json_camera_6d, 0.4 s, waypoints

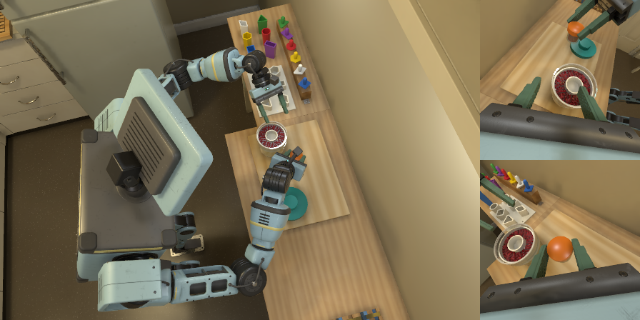R 196 -14 1404, 39 -37 84, 89 38 -25, 43. L 132 -164 1474, 40 87 30, -89 45 -12, 68. Base. Camera 1456, -8 -40 -91
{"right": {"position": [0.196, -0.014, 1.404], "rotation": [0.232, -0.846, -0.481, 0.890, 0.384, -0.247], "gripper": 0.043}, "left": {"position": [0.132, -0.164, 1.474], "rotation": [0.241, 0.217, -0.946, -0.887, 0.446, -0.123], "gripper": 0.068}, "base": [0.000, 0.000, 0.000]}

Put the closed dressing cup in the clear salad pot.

{"right": {"position": [0.145, -0.072, 1.426], "rotation": [0.146, -0.877, -0.458, 0.943, 0.263, -0.202], "gripper": 0.033}, "left": {"position": [0.148, -0.181, 1.480], "rotation": [0.110, 0.274, -0.955, -0.965, 0.261, -0.036], "gripper": 0.068}, "base": [0.000, 0.000, 0.000]}
